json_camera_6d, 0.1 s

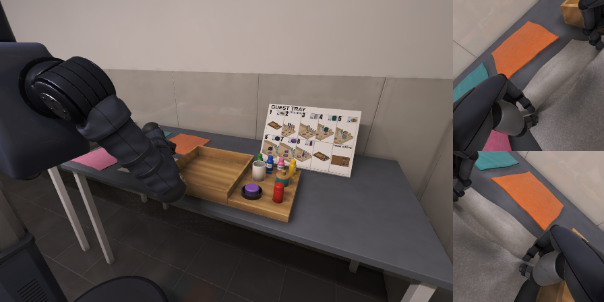R -297 45 1034, -6 88 47, 22 -45 87, 0, tips 16 38 124, 16 55 125, 7 45 63, -10 43 56, -22 42 51. L -461 14 1102, 9 91 40, -59 37 -71, 0, tips 16 -35 124, 17 -51 125, 7 -45 63, -11 -43 56, -22 -42 51. Base. Camera 534, -2 -90 -43
{"right": {"position": [-0.297, 0.045, 1.034], "rotation": [-0.974, -0.153, 0.165, 0.217, -0.448, 0.867], "gripper": 0.000, "thumb": [0.016, 0.038, 0.124], "index": [0.016, 0.055, 0.125], "middle": [0.007, 0.045, 0.063], "ring": [-0.010, 0.043, 0.056], "little": [-0.022, 0.042, 0.051]}, "left": {"position": [-0.461, 0.014, 1.102], "rotation": [0.798, 0.170, -0.578, -0.595, 0.372, -0.712], "gripper": 0.000, "thumb": [0.016, -0.035, 0.124], "index": [0.017, -0.051, 0.125], "middle": [0.007, -0.045, 0.063], "ring": [-0.011, -0.043, 0.056], "little": [-0.022, -0.042, 0.051]}, "base": [0.000, 0.000, 0.000]}

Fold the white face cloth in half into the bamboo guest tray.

{"right": {"position": [-0.297, 0.026, 1.025], "rotation": [-0.974, -0.158, 0.164, 0.217, -0.437, 0.873], "gripper": 0.000, "thumb": [0.017, 0.054, 0.117], "index": [0.019, 0.037, 0.117], "middle": [0.007, 0.045, 0.063], "ring": [-0.011, 0.043, 0.056], "little": [-0.022, 0.042, 0.051]}, "left": {"position": [-0.461, -0.005, 1.093], "rotation": [0.798, 0.170, -0.577, -0.595, 0.367, -0.715], "gripper": 0.000, "thumb": [0.018, -0.055, 0.117], "index": [0.021, -0.033, 0.116], "middle": [0.007, -0.045, 0.063], "ring": [-0.011, -0.043, 0.056], "little": [-0.022, -0.042, 0.051]}, "base": [0.000, 0.000, 0.000]}
